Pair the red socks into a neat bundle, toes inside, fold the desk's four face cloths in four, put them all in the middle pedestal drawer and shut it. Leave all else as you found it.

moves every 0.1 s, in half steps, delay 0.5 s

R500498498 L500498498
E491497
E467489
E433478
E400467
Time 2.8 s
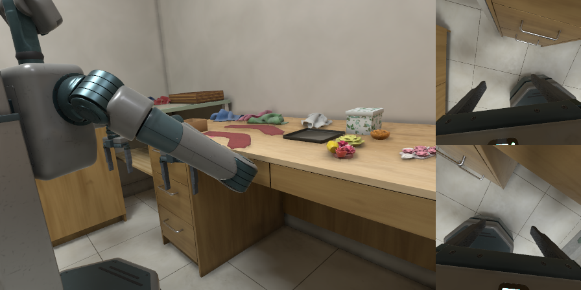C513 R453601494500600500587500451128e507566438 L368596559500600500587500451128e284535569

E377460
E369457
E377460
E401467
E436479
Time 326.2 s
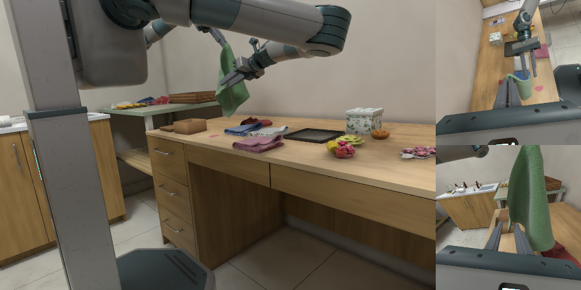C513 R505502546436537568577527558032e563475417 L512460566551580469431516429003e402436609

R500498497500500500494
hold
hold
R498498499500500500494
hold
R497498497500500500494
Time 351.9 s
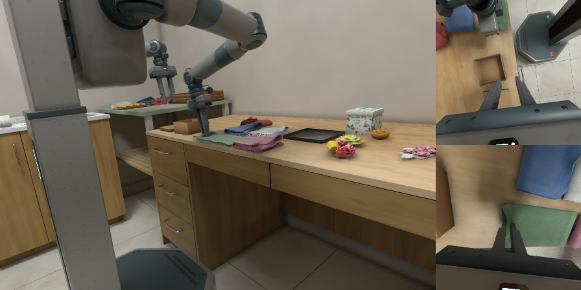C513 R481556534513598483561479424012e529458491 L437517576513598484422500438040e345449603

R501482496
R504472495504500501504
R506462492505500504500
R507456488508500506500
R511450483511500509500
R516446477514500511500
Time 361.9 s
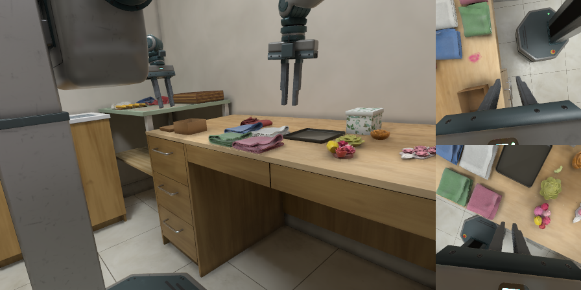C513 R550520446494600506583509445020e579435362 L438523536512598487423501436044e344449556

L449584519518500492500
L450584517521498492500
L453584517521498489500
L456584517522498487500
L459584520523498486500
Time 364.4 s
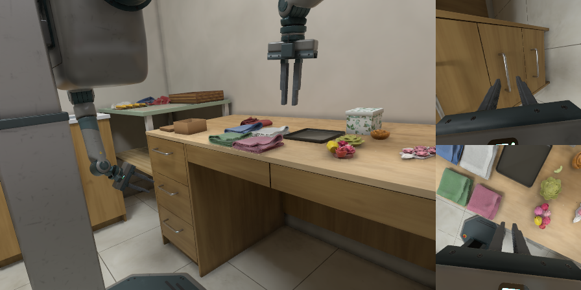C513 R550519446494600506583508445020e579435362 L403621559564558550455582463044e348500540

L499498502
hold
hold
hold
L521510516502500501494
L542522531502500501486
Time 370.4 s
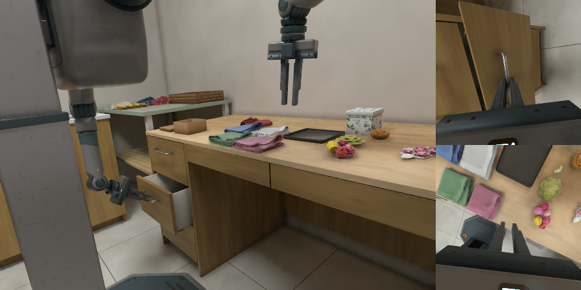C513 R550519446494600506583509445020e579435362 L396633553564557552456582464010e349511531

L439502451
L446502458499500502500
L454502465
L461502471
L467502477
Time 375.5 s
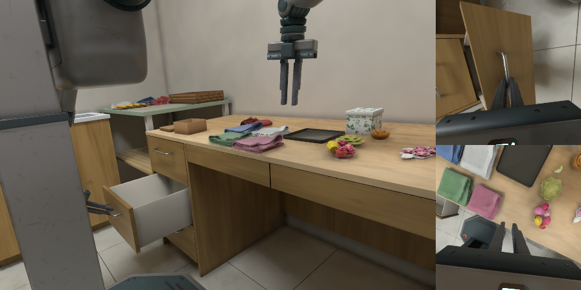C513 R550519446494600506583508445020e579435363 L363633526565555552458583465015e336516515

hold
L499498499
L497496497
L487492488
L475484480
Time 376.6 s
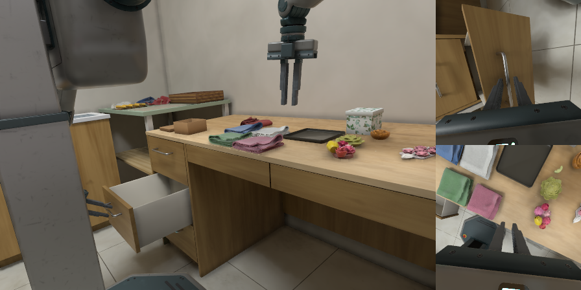C513 R550519446494600506583509445020e579435363 L360631524565555552457583464030e334515515

R473512572497512497500 L516392464e479430542
R469512577497514497500 L523396462501502499504
R468512576497512497500 L530410463
R469514574498512496500 L542422465501502499503
R471514576498510496500e482502596 L555434465503504497500
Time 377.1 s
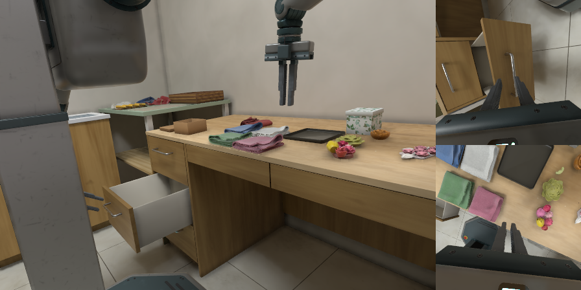C513 R548520452495600505581507442010e579435370 L356615517564557552456582464040e327503521

R471516578498510496497e478504598 L566440468504504496503
R468516581499510499500e475504595 L579444468504504493500
R468518581499510499500e471514597 L587448468505504491503
R470520580499510499500e469514590 L597450468505506491500
R471520578499510499497 L603452468505506491504
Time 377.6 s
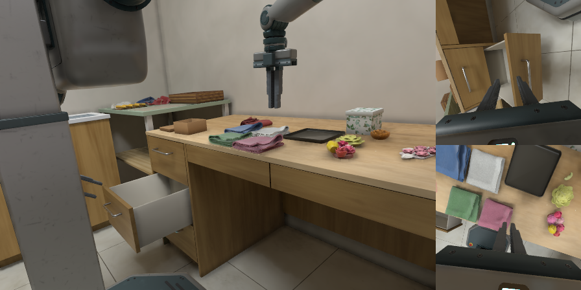C513 R542524469498600503575504434010e577436391 L363597510564557552456582465047e324492527

R470520573500510497500 L607454469505506491500
R472518568500508497500 L607454469507506493503
R474518560500506497500 L604456469507506493500
R476518551500506500500 L602456470505506491500e525528498
R479518542 L599454470505504491500e527532497
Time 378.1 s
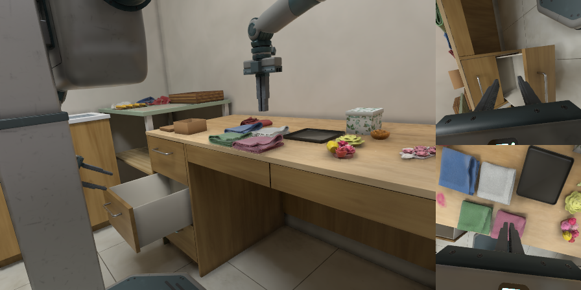C513 R536528486499600501570501429000e571438411 L382587504568552551458585468057e325492528

R481518537500504500500 L594454469504504493504e528534495
R484518534501504499500 L594454469505504494500e528538493
R482518532 L593454467505504494500e529540491
R482516532503504500500 L593454470505504494500e531544490
R482516529 L594454469504504493504e535546488
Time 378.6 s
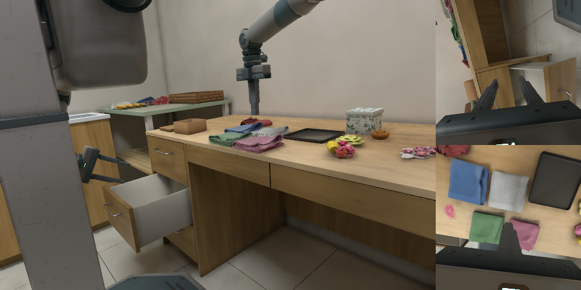C513 R530532499500600499567500425000e565442425 L403577497572547551462589473060e329498528

R483516528 L596454470504504493500e540550488
R485516526500502500500 L596454470504504493500
R487518523 L596456470504504493500
R486518522500504500500 L596456470504504493503
R488516519 L597458468e561558479
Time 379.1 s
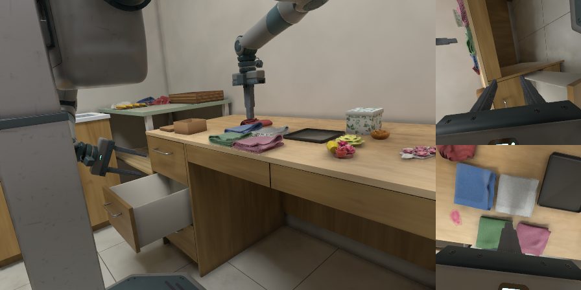C513 R527536507500600500565500424000e560445432 L423568491575542550465591477068e335507525

R490516518 L599458470504504496500e570560479
R491516513 L599458470505504494500e575560478
R494516510 L599460470504504493504e578556475
R493516507 L599460470504502493500e583554472
R496514504 L595462471502502494500
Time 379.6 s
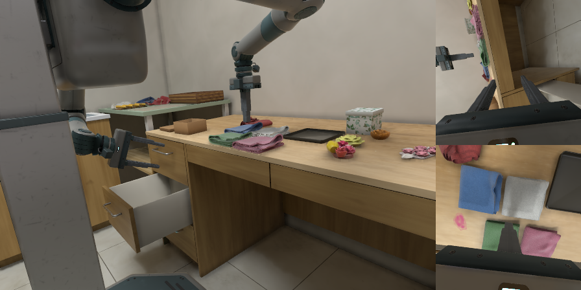C513 R524540512500600500563500422000e556448437 L444559485578537550469593480071e346519521

R497510500 L568472480
L537484488
hold
R499498499
hold
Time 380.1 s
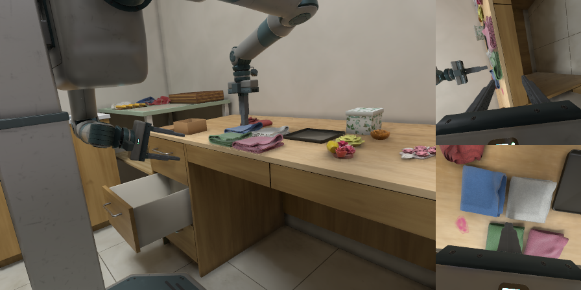C513 R522544515500600500563500422000e554451440 L464551479581533549472595483075e362531515

hold
hold
hold
L498500496
hold
hold
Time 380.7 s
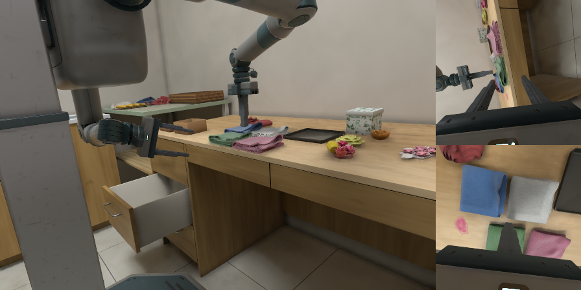C513 R522545515500600500563500422000e553452440 L469549478581532549473595483075e366533514

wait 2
R500502497
R500508497
R498512496
R497512497
R497512497501502499500
R497512497
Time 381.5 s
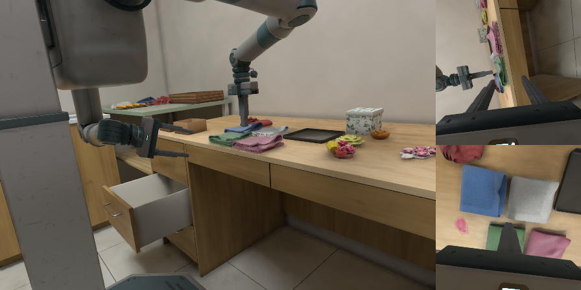C513 R522545515500600500563500422000e553452440 L469549478581532549473595483075e366533514

R497514497
R497512497
R499512499
R500512497
R500512497
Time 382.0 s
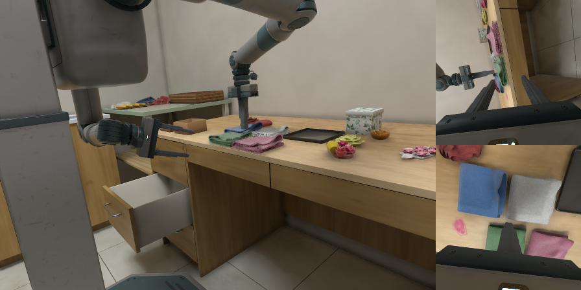C513 R522548515500600500562500422000e553454440 L469549478581532549473595483075e366533514

R500514497
R500514497
R500514497
R500512497
R499512499
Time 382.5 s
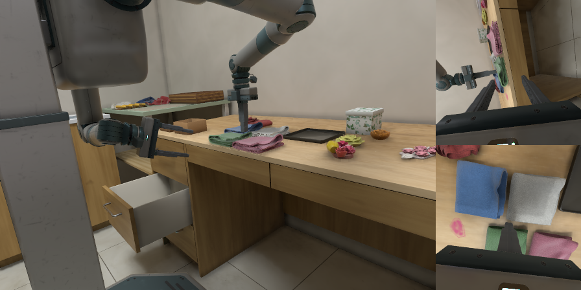C513 R522551515500600500562500422000e553456441 L469549478581532549473595483075e366533514

R499512499
R500512497
R500510497
R500506497
hold
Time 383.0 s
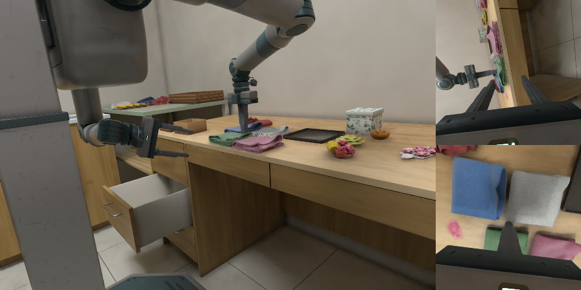C513 R522554515500600500562500422000e552458441 L469549478581532549473595483075e366533514

hold
R493502493
R485504487e501496499
R476504479
R472502475
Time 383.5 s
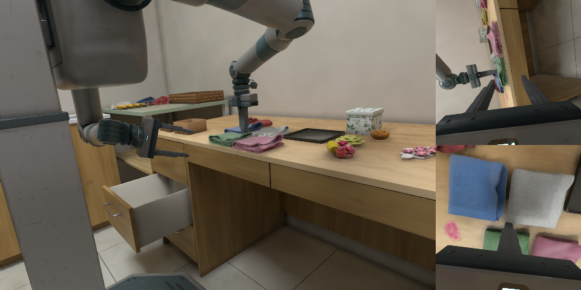C513 R522556515500600500562500422000e552459441 L469549478581532549473595483075e366533514

R469502472
R470502471
R470502471
R471502472
R477502477
R485502484
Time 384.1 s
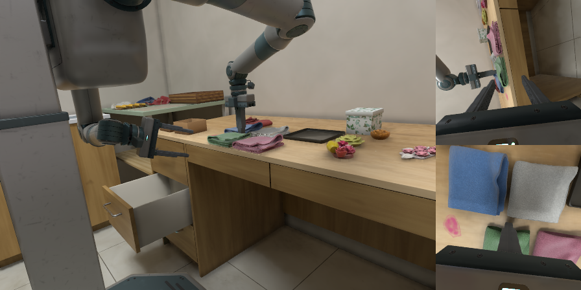C513 R517556512501600500562500422000e552458440 L469549478581532549473595483075e366533514

R494494492
R503486497
R511474502
R522460506500500500515
R538446496e520466480
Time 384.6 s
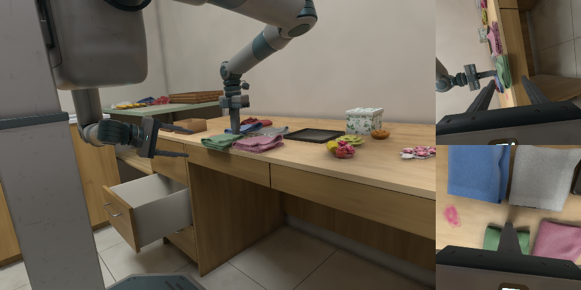C513 R512556507501600501562500422000e553458440 L469549478581532549473595483075e366533514

R553438483500500500521e531454468
R570438463e545454446 L500500497
R582446450500500500505e552458432
R583464442
R577482443500500500505
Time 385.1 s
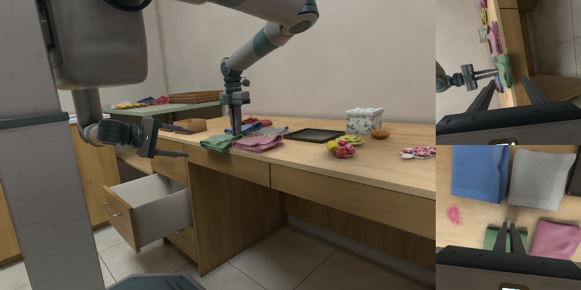C513 R515551508500600500562500422015e555455438 L469549478581532549473595483075e366533514

R573496442
R570504442499500501505
R570510439e533500436
R563514441
R546510458
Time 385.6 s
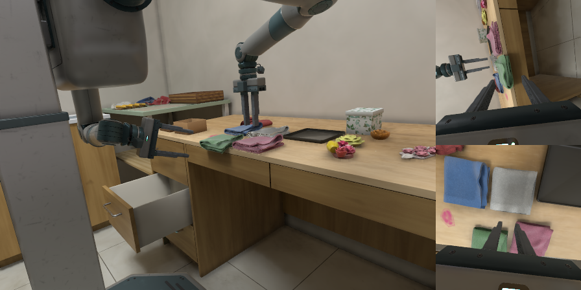C513 R531541499500600501562500422040e565447425 L469550478581532549473595483075e366534514

hold
hold
R500500497
hold
hold
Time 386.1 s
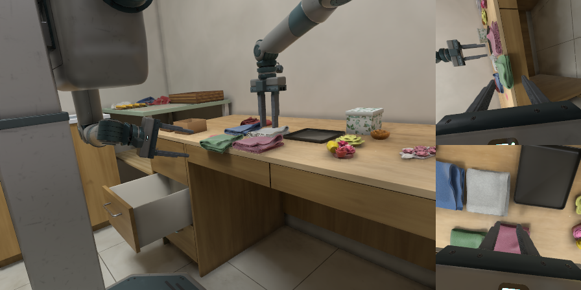C513 R544543487500600500562500422045e571447411 L469549478581532549473595483075e366534514

L517502505501494499500
L538504512501486499497
R499498499 L551506518501482499500e558526471
L554506521501480499500e562524472
L550508522500484500500
L545510524500490500497
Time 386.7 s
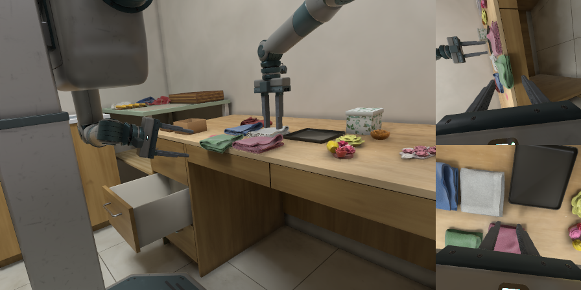C513 R545544486500600500562500422045e572447410 L469549478581532549473595483075e366534513

L541512529500494500500
L540512530500498500497
L540514533
L537514530500500500497
L531512525e522492520
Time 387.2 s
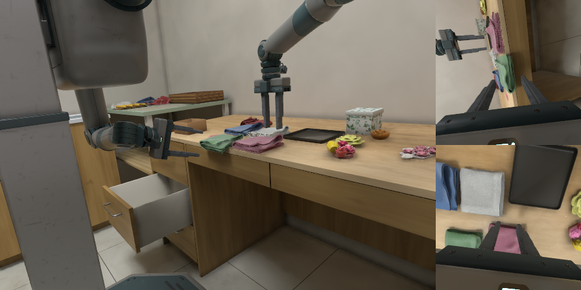C513 R545544486500600500562500422045e572447411 L480551482575531558476595481069e377539508

L524508518500500500497
L513504509
hold
L500500500
L499498499500500500497
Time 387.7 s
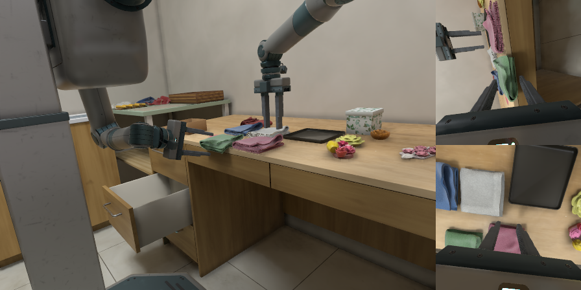C513 R545544486500600500562500422045e572447411 L488554488574531560476595481063e382538511

hold
L499498499500500500497
hold
L499500499500500500497
hold
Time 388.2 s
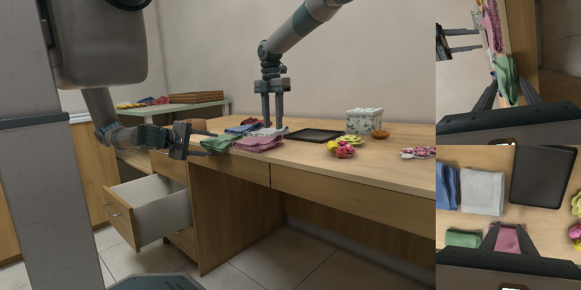C513 R545544486500600500562500422045e572447411 L491555490574531560476595481057e384538512

L499498499500500500497
hold
L500498500500500500497
hold
L500498500500500500497
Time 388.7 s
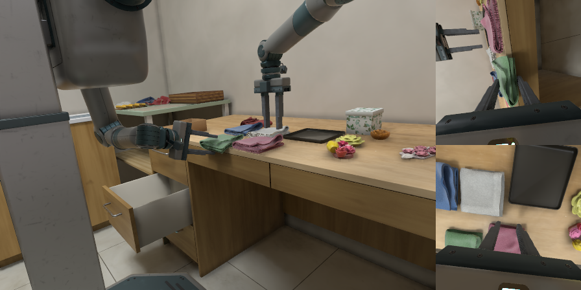C513 R545544486500600500562500422045e572447411 L491555490574531560476595481051e383538512

L499498499
L499498499500500500497
hold
L499498499501500499497
hold
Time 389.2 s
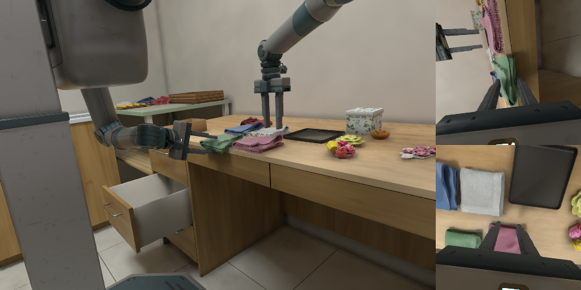C513 R545544486500600500562500422045e572447411 L491555490574531560476595480042e384538512

L499500499500500500497
hold
L499498499500500500497
hold
L499498499500500500497
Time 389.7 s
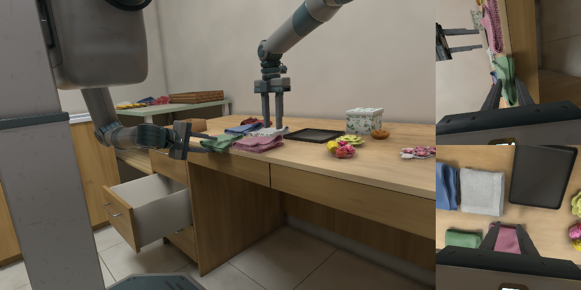C513 R545544486500600500562500422045e572447411 L491555490574531560476595481036e383538512

hold
L499498499500500500497
hold
L499498499500500500497
hold
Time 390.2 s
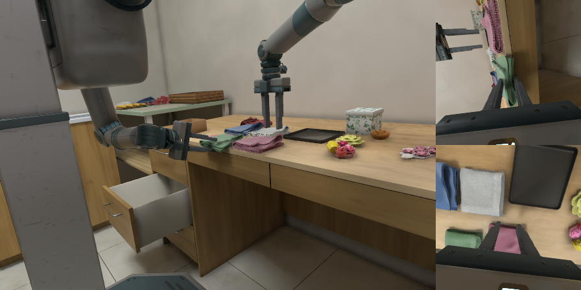C513 R545544486500600500562500422045e572447411 L491555490574531560476595481027e383538512

L500500500500500500497
hold
L500500500500500500497
hold
L499500499500500500497
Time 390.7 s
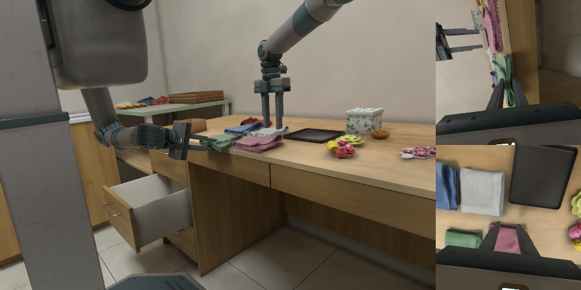C513 R545544486500600500562500422045e572447411 L491555490574531560476595480021e383538512

hold
L499500499500500500497
hold
L499500499501500501497
hold
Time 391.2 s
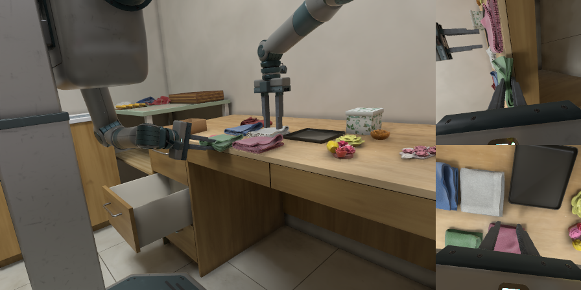C513 R545544486500600500562500422045e572447411 L491555490574531560476595480015e383538512

L500500497500500500497
hold
L499500499500500500497
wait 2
L497492497499500501500
L494484495497500503500
L490480491
L485478487499500504500
L470480479496500504500e493502496
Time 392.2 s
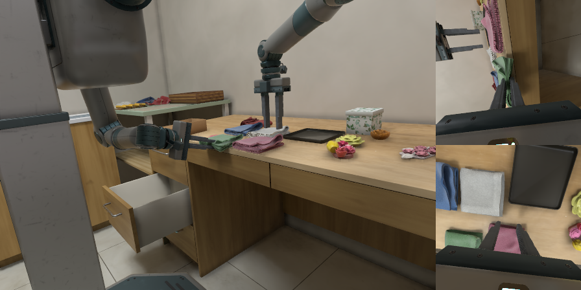C513 R545544486500600500562500422045e572447411 L491555490574530560476595481011e383538512

L453482472496500504500e483502493
L431484463495500506500
L412486457496500507500
L407488460495500509500
L407492466493500507500e423496475
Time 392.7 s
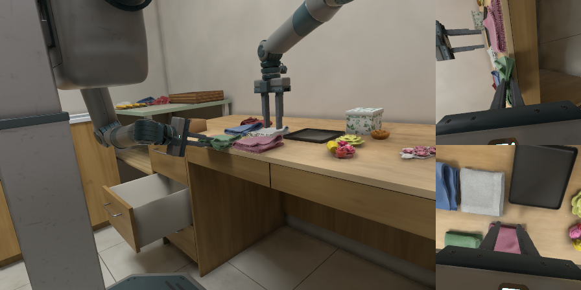C513 R545544486500600500562500422045e572447411 L488552488573533559474594479011e383538511

L417498482493500507500e415488478
L420508496493500507500
L423518512494500510500
L421528523494500510500
L417538533492500512500
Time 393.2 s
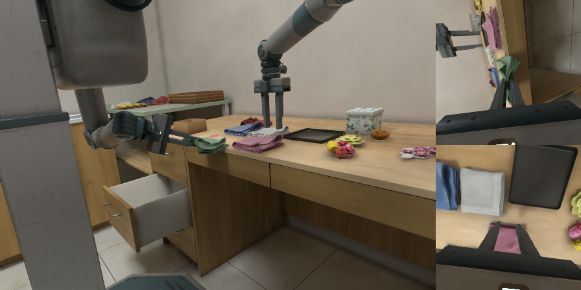C513 R545544486500600500562500422045e572447411 L471549481572540557469592475011e372539507

L416544541491500510500
L415548548489498512500e432420565
L418548553489498512500e440416567
L426548557491500513500e449414567
L433548558491500513500e456414562
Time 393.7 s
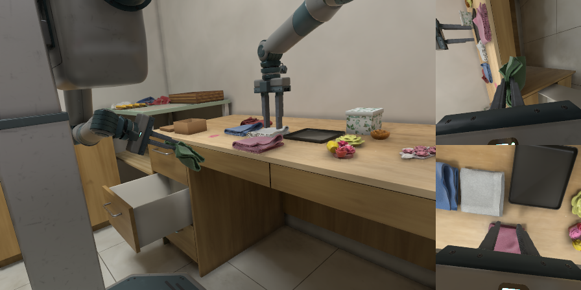C513 R545544486500600500562500422045e572447411 L455554483569548555462588471011e354531510

L440546559491500513500e462416558
L444544560491500513500e469420553
L449544561491500510500e473422548
L450544563491500510500
L450544563491500510500
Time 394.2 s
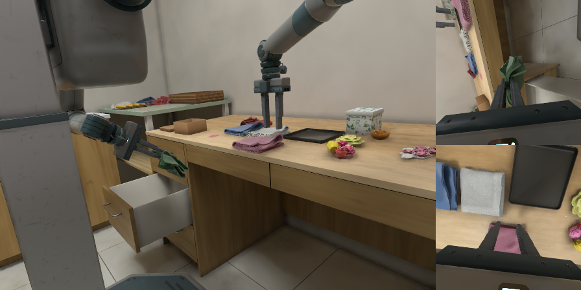C513 R545544486500600500562500422045e572447411 L438564495564557551455582465011e341513524

L450544563491500513500
L451542561491498513500
L453540560492498512500
L455534557492500509500
L457530555492500509500
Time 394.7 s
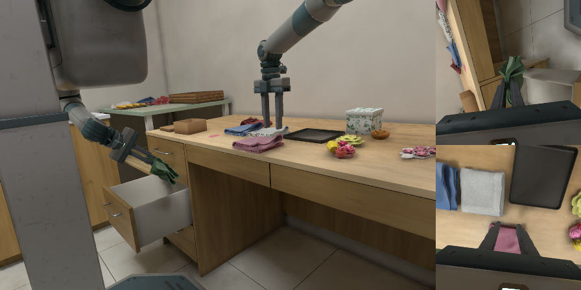C513 R545544486500600500562500422045e572447411 L428574508560565547449576460011e335497533

L459524552492500509500
L463520548495500509500
L465518546495500509500
L469514544495500509500
L469512544495500506500
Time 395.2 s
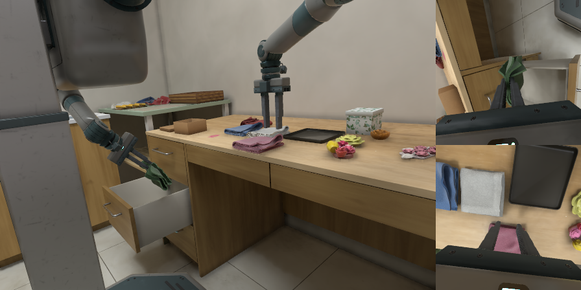C513 R545544486500600500562500422045e572447411 L418582521554572543444569455011e331484538

L473508540495500506500
L480504525
L489500512
hold
hold
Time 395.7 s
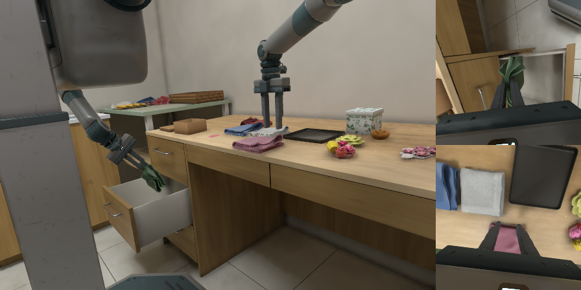C513 R545544486500600500562500422045e572447411 L411587531550577540440564452011e329475541

hold
hold
hold
hold
hold
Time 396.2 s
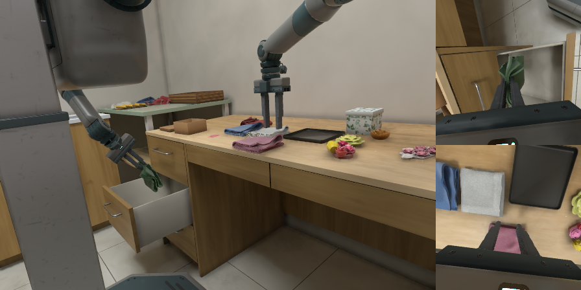C513 R545544486500600500562500422045e572447410 L408587535549578539439563451011e329472541

hold
L509520508501500499500
L517540517504500496500
L524556527507500493500e524556497
L527560529507500493500
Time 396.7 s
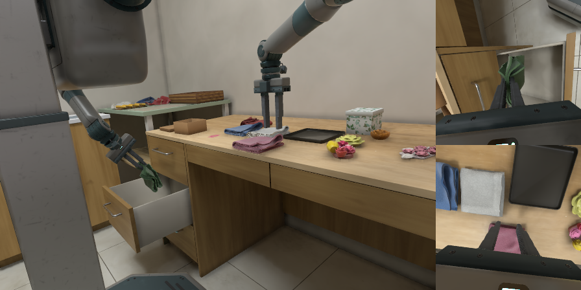C513 R545544486500600500562500422045e572447410 L408587535549578539439563451011e329472541

L532560531507500493500
L532558531505500494500
L533558529505498494500
L534558530507498495500
L539558532507500495500
